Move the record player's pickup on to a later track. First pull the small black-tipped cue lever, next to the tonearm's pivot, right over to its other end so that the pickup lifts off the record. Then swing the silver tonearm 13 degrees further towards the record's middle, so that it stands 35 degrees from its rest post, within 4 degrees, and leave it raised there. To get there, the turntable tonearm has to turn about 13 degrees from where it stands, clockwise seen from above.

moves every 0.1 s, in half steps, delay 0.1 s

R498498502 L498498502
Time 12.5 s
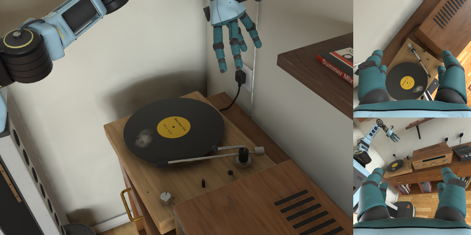C539 R373583277581526552544531416111t519434631i519566631m481566631r481434631e289601306 L523598422529591472452488413112t519566631i519434631m481434631r481566631e444573473

L496502499500498498500
L492510497501496494500
R496500501 L485524493502490488500
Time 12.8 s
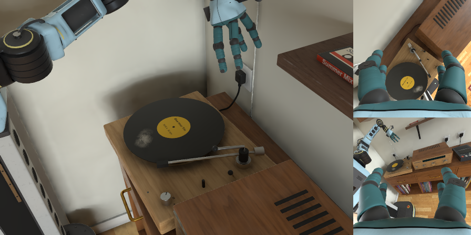C539 R373583277581526552544531416111t519434631i519566631m481566631r481434631e289601306 L523598421529591472452488413112t519566631i519434631m481434631r481566631e444573473

R496500501 L480538488503484480500
L472554483504478474500
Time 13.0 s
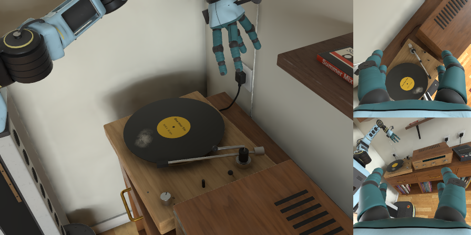C539 R373583277581526552544531416111t519434631i519566631m481566631r481434631e289601306 L523599421531591472453489412112t519566631i519434631m481434631r481566631e443573474

L468566476505472470500
L462576473507470469500
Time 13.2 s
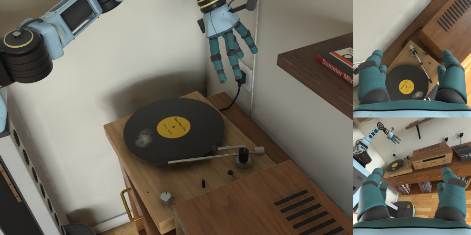C539 R372583277581526552544531416111t519434631i519566631m481566631r481434631e289601306 L522604420539589476459494409112t519566631i519434631m481434631r481566631e439573476

L460580471507468469500e469488513
L459584468507468469500e487490504
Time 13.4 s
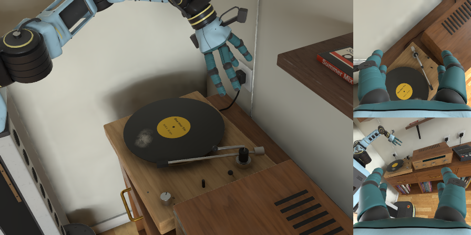C539 R372583277581526552544531416111t519434631i519566631m481566631r481434631e289601306 L520608419547586481464498407112t519566631i519434631m481434631r481566631e435573478

L459586467507468469500e512494492
L459588467509466471500e536498482
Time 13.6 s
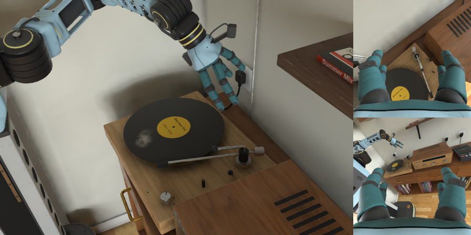C539 R372583277581526552544531416111t519434631i519566631m481566631r481434631e289601306 L517617416558581490476505403112t519566631i519434631m481434631r481566631e433572479

L459590465509464473500e562506468
L459594465509462473500e585516452
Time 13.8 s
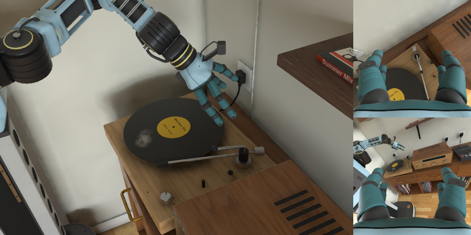C539 R372583277581526552544531416111t519434631i519566631m481566631r481434631e289601306 L514622414563577495483508402112t519566631i519434631m481434631r481566631e435571478

L460596463508462475500
L459594465510462477500
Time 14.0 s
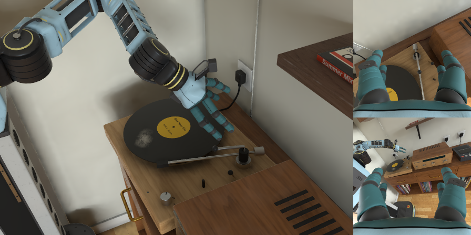C539 R372583277581526552544531416111t519434631i519566631m481566631r481434631e289601306 L511630411568573504494512401112t519566631i519434631m481434631r481566631e441572474

L461588467510464479500
L466574472509470483500
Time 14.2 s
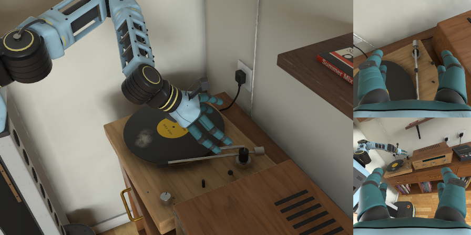C539 R372583277581526552544531416111t519434631i519566631m481566631r481434631e289601306 L508640408573567516508515401112t519566631i519434631m481434631r481566631e450575468

L473556479506476489500
L482536487503484492500
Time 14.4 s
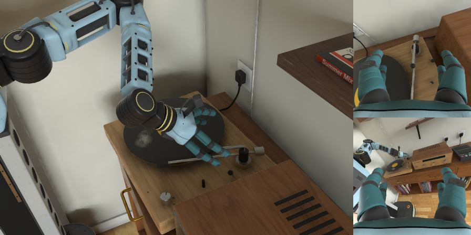C539 R373583277581526552544531416111t519434631i519566631m481566631r481434631e289601306 L505646406574562525518517403112t519566631i519434631m481434631r481566631e458578461

hold
hold
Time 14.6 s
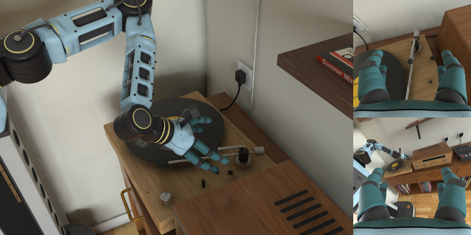C539 R373583277581526552544531416111t519434631i519566631m481566631r481434631e289601306 L504649405574560529523518404112t519566631i519434631m481434631r481566631e462581456

hold
hold
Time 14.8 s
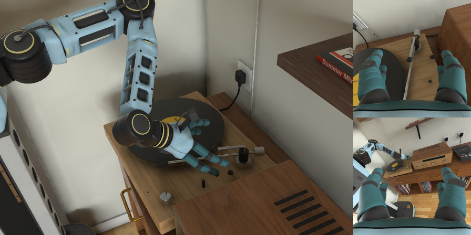C539 R372583277581526552544531416111t519434631i519566631m481566631r481434631e289601306 L503651404575559531525518405112t519566631i519434631m481434631r481566631e463582454

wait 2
L498498502
L496496501
hold
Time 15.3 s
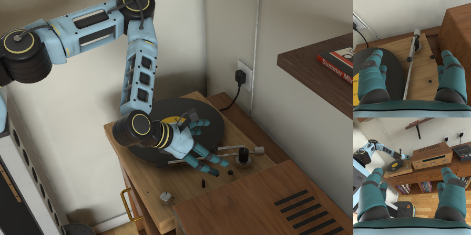C539 R372583277581526552544531416111t519434631i519566631m481566631r481434631e289601306 L503651404574559531525518405112t519566631i519434631m481434631r481566631e463582454

hold
L498498502
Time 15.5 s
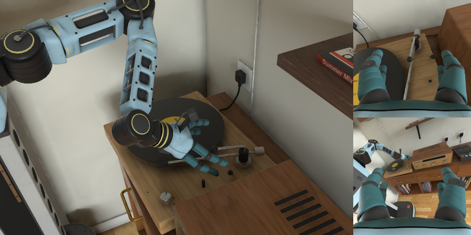C539 R372583277581526552544531416111t519434631i519566631m481566631r481434631e289601306 L503651404574559531525518405112t519566631i519434631m481434631r481566631e463581455

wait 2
L507510505
L514520511
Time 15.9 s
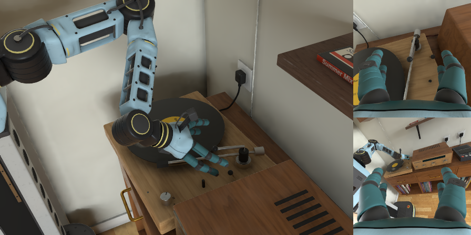C539 R372583277581526552544531416111t519434631i519566631m481566631r481434631e289601306 L503651404574559531525518405112t519566631i519434631m481434631r481566631e463581455

L528530515500500502500
L535530518
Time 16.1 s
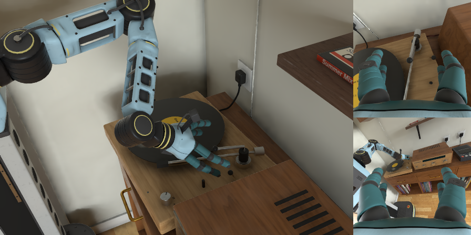C539 R372583277581526552544531416111t519434631i519566631m481566631r481434631e289601306 L504653405574559531525518405112t519566631i519434631m481434631r481566631e463582454

L539522521
L539510523500500500500
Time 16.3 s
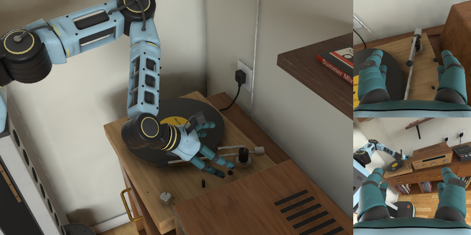C539 R372583277581526552544531416111t519434631i519566631m481566631r481434631e289601306 L508655406574560531525518405112t519566631i519434631m481434631r481566631e463582454

L537502523
L535500520
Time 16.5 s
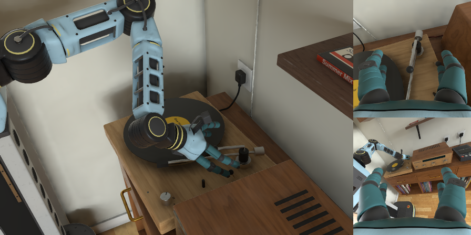C539 R372583277581526552544531416111t519434631i519566631m481566631r481434631e289601306 L511656408574560531525518405112t519566631i519434631m481434631r481567631e463581454

L533502520
L528502517
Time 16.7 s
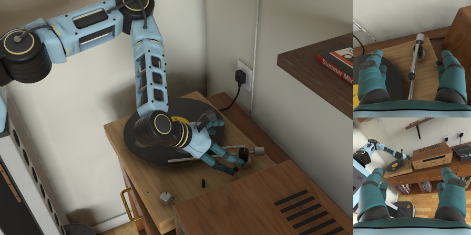C539 R372583277581526552544531416111t519434631i519566631m481566631r481434631e289601306 L514656409574560531525518405112t519566631i519434631m481434631r481567631e462581455

L518502511
hold
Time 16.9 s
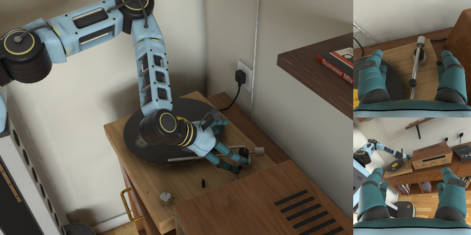C539 R372583277581526552544531416111t519434631i519566631m481566631r481434631e289601306 L516657411574560531525518405112t519566631i519434631m481434631r481567631e462580455

Lr500499501
hold
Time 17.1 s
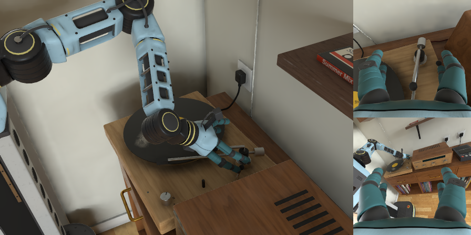C539 R373583277581526552544531416111t519434631i519566631m481566631r481434631e289601306 L517657411574560531525518405112t519566631i519434631m481434631r481567631e462580455

hold
L490488500r500498500e497502504
L480480499e492504513
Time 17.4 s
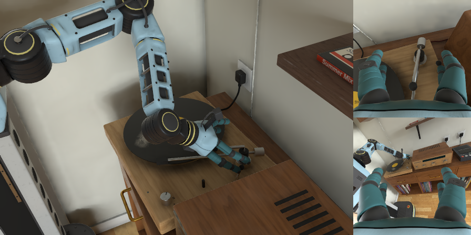C539 R372583277581526552544531416111t519434631i519566631m481566631r481434631e289601306 L517657411574560531525518405112t519566631i519434631m481434631r481567631e462580455

L462470506r500499500e484496524
L450466518r500501500e476486530
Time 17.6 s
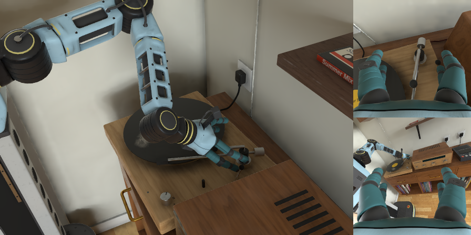C539 R373583277581526552544531416111t519434631i519566631m481566631r481434631e289601306 L516656411574560531525518405112t519566631i519434631m481434631r481565631e462580456

L442466529
L443470535
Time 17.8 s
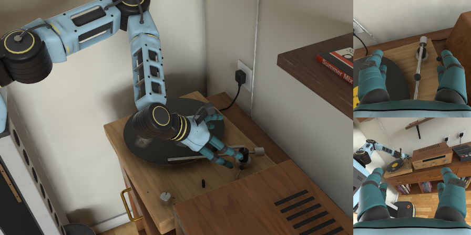C539 R373583277581526552544531416111t519434631i519566631m481566631r481434631e289601306 L512653412574560531525518405112t519566631i519434631m481434631r481565631e460580459

L457478539
L470488542
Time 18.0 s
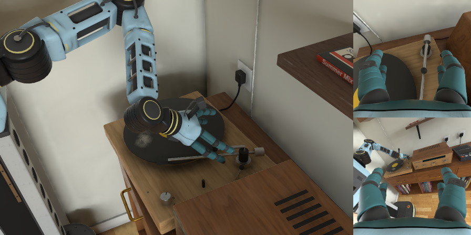C539 R372583277581526552544531416111t519434631i519566631m481566631r481434631e289601306 L507650415574560531525518405112t519566631i519434631m481434631r481566631e457577462

L483494540
L490498535
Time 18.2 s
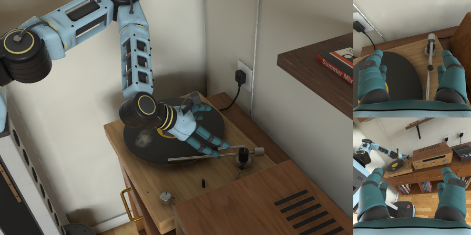C539 R372583277581526552544531416111t519434631i519566631m481566631r481434631e289601306 L505649418574560531525518405112t519566631i519434631m481434631r481566631e454575464

L493498531
L493498527
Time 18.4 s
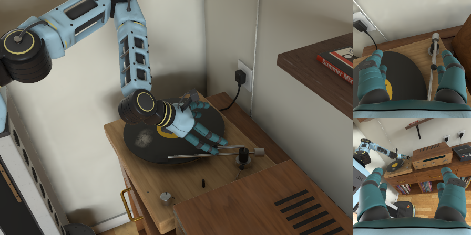C539 R372583277581526552544531416111t519434631i519566631m481566631r481434631e289601306 L504649421574560531525518405112t519566631i519434631m481434631r481566631e452574466

hold
hold
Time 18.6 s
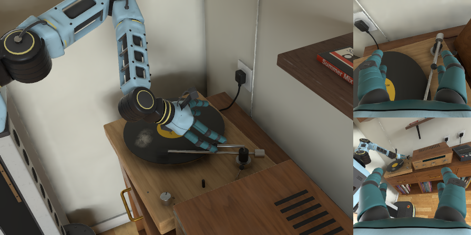C539 R372583277581526552544531416111t519434631i519566631m481566631r481434631e289601306 L504649422574560531525518405112t519566631i519434631m481434631r481566631e451572467

hold
hold
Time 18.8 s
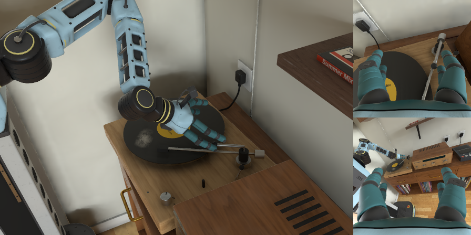C539 R372583277581526552544531416111t519434631i519566631m481566631r481434631e289601306 L504649423574560531525518405112t519566631i519434631m481434631r481566631e450572468

L499490496
L496478489
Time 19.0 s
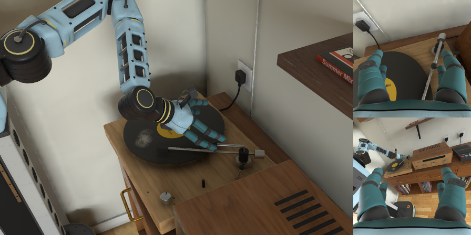C539 R372583277581526552544531416111t519434631i519566631m481566631r481434631e289601306 L504649424574560531525518405112t519566631i519434631m481434631r481566631e450572468

L495456483
L495436481e486500512
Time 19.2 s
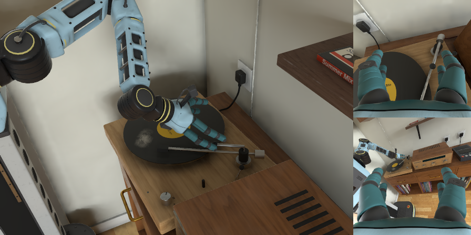C539 R373583277581526552544531416111t519434631i519566631m481566631r481434631e289601306 L504648423574560531525518405112t519566631i519434631m481434631r481566631e450572468

L495412483e474498522
L496396489e465496528
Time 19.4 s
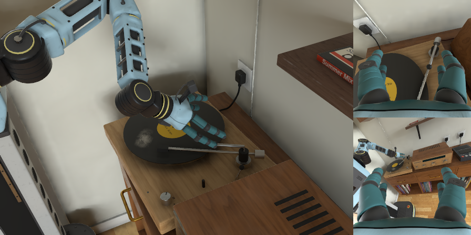C539 R373583277581526552544531416111t519434631i519566631m481566631r481434631e289601306 L503644421574560531525518405112t519566631i519434631m481434631r481566631e449571468

L495394493e465496526
L497404495
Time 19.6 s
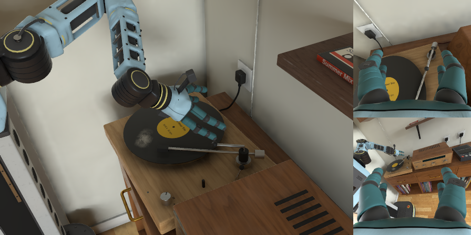C539 R372583277581526552544531416111t519434631i519566631m481566631r481434631e289601306 L503634420574560531525518405112t519566631i519434631m481434631r481566631e446571471

L497424495
L498444498
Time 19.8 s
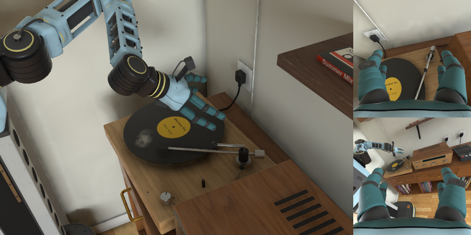C539 R372583277581526552544531416111t519434631i519566631m481566631r481434631e289601306 L503626419574560531525518405112t519566631i519434631m481434631r481566631e443571473

L498466500
hold
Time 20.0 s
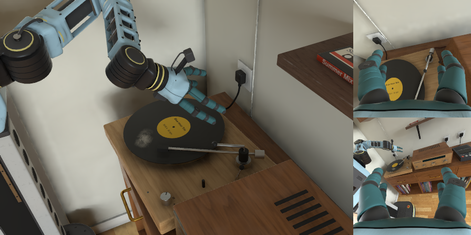C539 R372583277581526552544531416111t519434631i519566631m481566631r481434631e289601306 L503622419574560531525518405112t519566631i519434631m481434631r481566631e442571473

hold
hold
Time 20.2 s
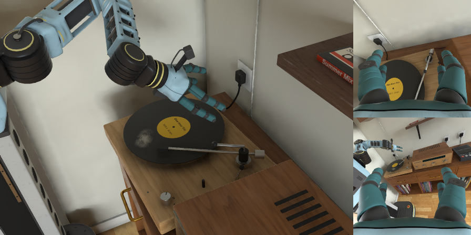C539 R372583277581526552544531416111t519434631i519566631m481566631r481434631e289601306 L503621419574560531525518405112t519566631i519434631m481434631r481566631e442571474

hold
hold
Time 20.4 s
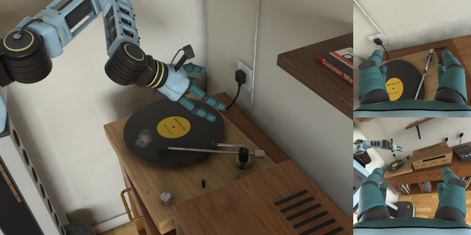C539 R372583277581526552544531416111t519434631i519566631m481566631r481434631e289601306 L503621419574560531525518405112t519566631i519434631m481434631r481566631e442571474

hold
hold
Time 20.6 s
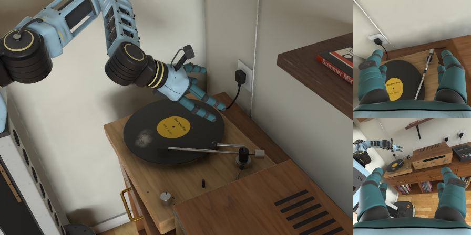C539 R372583277581526552544531416111t519434631i519566631m481566631r481434631e289601306 L503621419574560531525518405112t519566631i519434631m481434631r481566631e442571474

hold
hold
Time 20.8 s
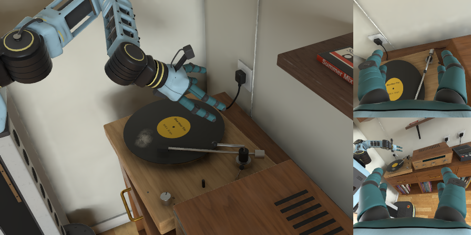C539 R372583277581526552544531416111t519434631i519566631m481566631r481434631e289601306 L503621419574560531525518405112t519566631i519434631m481434631r481566631e442571474

hold
hold
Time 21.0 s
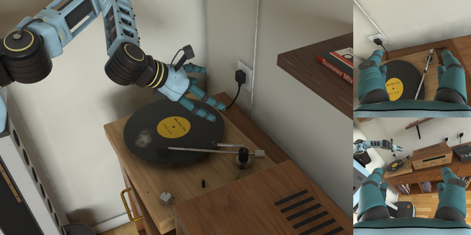C539 R372583277581526552544531416111t519434631i519566631m481566631r481434631e289601306 L503621419574560531525518405112t519566631i519434631m481434631r481566631e442571474

done
